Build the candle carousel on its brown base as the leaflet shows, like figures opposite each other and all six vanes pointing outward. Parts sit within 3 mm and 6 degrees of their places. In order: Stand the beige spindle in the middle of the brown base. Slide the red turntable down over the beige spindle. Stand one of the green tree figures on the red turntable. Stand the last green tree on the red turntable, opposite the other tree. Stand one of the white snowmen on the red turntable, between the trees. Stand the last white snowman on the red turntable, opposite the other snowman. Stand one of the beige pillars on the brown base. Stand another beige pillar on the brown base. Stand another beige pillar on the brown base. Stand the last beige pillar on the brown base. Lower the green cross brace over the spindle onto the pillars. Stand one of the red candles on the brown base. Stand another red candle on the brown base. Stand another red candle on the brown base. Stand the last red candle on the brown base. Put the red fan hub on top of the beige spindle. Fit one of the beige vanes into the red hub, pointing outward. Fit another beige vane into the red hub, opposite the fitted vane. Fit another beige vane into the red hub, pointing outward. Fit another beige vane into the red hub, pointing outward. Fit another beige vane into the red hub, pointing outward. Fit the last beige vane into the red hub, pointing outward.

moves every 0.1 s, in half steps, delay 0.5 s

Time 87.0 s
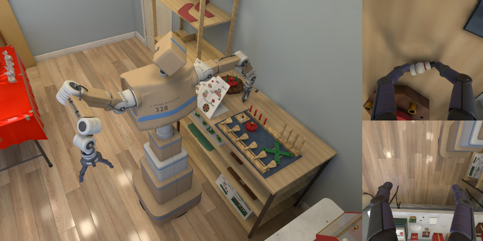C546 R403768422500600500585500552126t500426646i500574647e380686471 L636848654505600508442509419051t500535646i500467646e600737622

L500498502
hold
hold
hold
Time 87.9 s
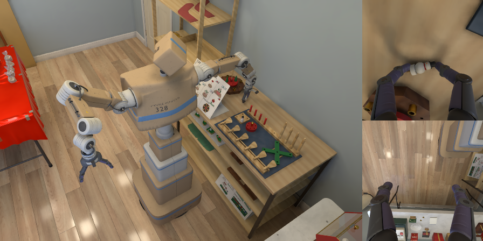C546 R403768422500600500585500552126t500426646i500574647e380686471 L636849653503599510441510420050t500535646i500467646e600738622

Lt500512500i500489499
Lt500514500i500487499
L496498500t500514500i500491500
Lt500510500i500497500
hold
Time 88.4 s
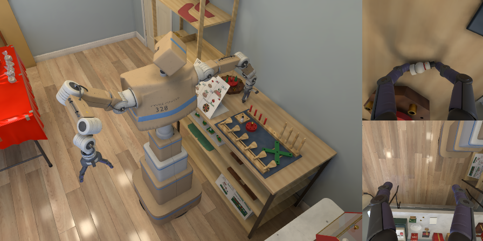C546 R403768422500600500585500552126t500426646i500574647e380686471 L637849654503599511441510420054t500536646i500465647e600738622

hold
Lt500501500
hold
L498496500t500499500
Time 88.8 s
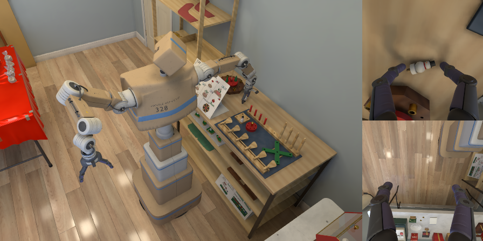C546 R403768422500600500585500552126t500426646i500574647e380686471 L636849654503599510441510420077t500548646i500454646e600738622

L498494500t500498500
L498486500t500497500
L498478500t500496500
L498470498
L498466498t500498500
L496466496
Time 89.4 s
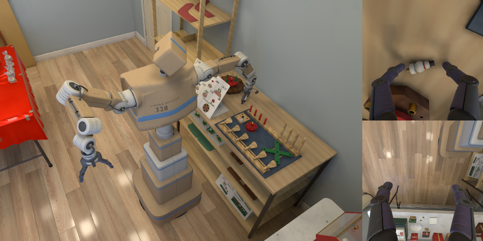C546 R403768422500600500585500552126t500426646i500574647e380686471 L636849653503599510441510420081t500551646i500454646e600738622

L496468498
L496474498
L496484500
L498490500
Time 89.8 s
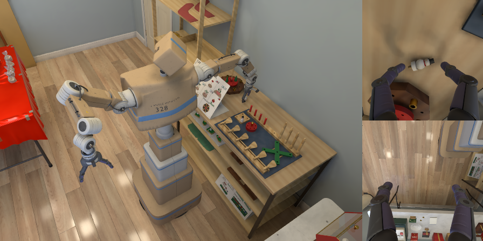C546 R403768422500600500585500552126t500426646i500574647e380686471 L636845653504599511441511420077t500547646i500454646e600734622

hold
L498496500
hold
hold
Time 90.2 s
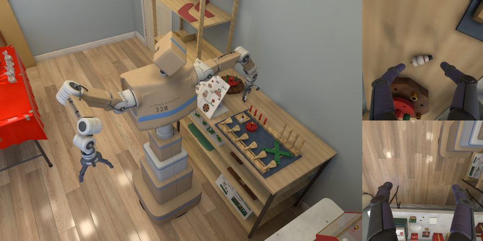C546 R403768422500600500585500552126t500426646i500574647e380686471 L636840652504599511441511420077t500547646i500454646e600728622

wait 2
L496494500496494496500t500494500i500507500
L496492498494486492500t500489500i500512500
L494488496490474486500t500490500i500512500
L494488494486462480500t500489500i500512500
L492486494484452474500t500489500i500512500
L492484492486444470500t500492500i500507500
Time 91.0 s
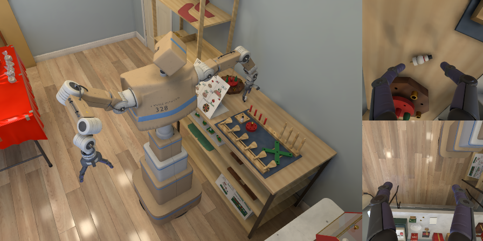C546 R403768422500600500585500552126t500426646i500574647e380686471 L636839652503599510442511420076t500547646i500454646e600727622

L490480490488440468500t500496499i500506499
L490478488490440468500t500496500i500504500
L490476488494440468500t500496499i500506499
L490474488498440468500t500497501i500502501
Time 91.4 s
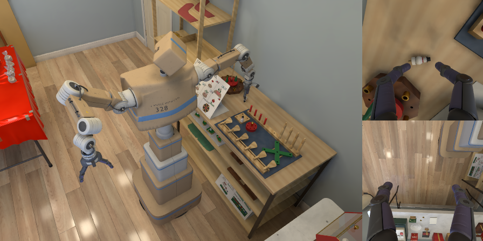C546 R403768422500600500585500552126t500426646i500574647e380686471 L636837651513599505461509408049t500534646i500468647e599724623

L490470488502442470500t500497500i500506499e482472510
L492468486506440472500t500501500i500499500
L494470486508440474500t500501500
L494474486512438476500i500497501
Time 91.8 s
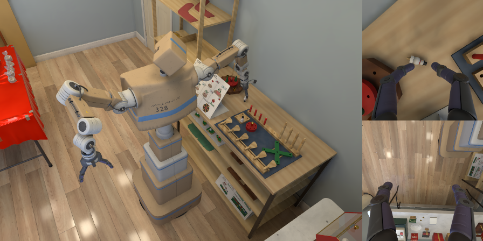C546 R403768422500600500585500552126t500426646i500574647e380686471 L635834649532594507504506400034t500526646i500475646e596718625

L494492486516438478500
L496512486518438480500
L500540488520444482500
L502560488520448486500
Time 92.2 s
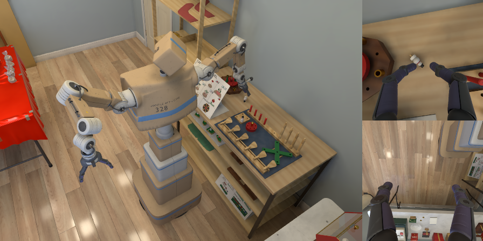C546 R403768422500600500585500552126t500426646i500574647e380686471 L634828647545586525545502411029t500524646i500478646e593712627

L498572490520454490500
L496566494516464494500
L492548496512478496500
L492526498506488498500
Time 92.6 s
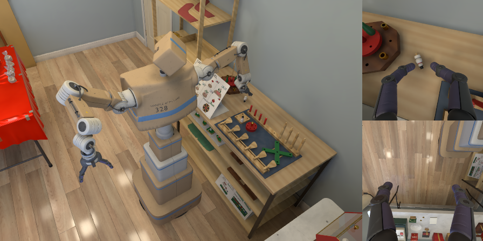C546 R403768422500600500585500553126t500426646i500574647e380686471 L633828644541575551578500438032t500525646i500476647e596718625

L494510500
L498506500502496500500
hold
L498500500500500500500
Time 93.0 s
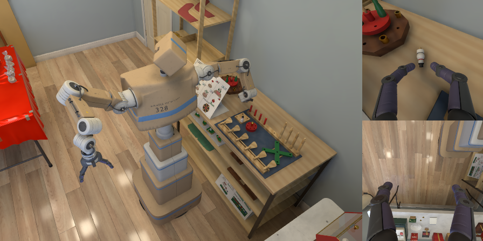C546 R403768422500600500585500553126t500426646i500574647e380686471 L633841643528566569593500462032t500525646i500476647e603744617

hold
hold
L498496502
hold
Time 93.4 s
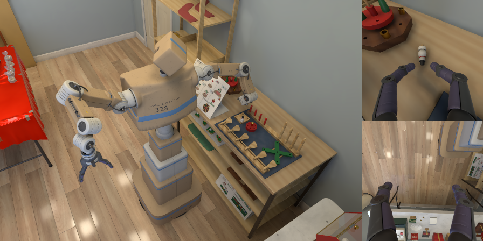C546 R403768422500600500585500552126t500426646i500574647e380686471 L632843643526565572594500466032t500525646i500476647e603750614

hold
hold
L500502506
L500508512502502500500
L502516520502504498500
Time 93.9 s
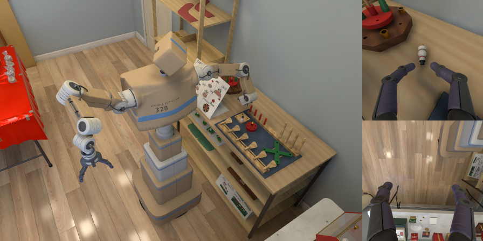C546 R403768422500600500585500552126t500426646i500574647e380686471 L632843643526565572594500466032t500525646i500476647e603750613

L504520526504504498500
L506520528
L506518526
L504514520500502500500
L504508514
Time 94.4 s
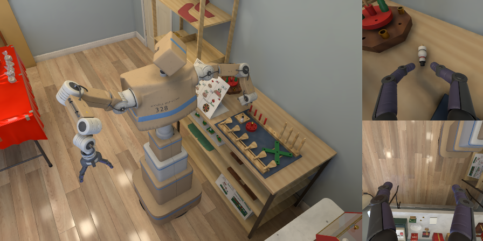C546 R403768422500600500585500552126t500426646i500574647e380686471 L633845644526564572594500465032t500525646i500476647e603751613

hold
hold
L498498500
hold
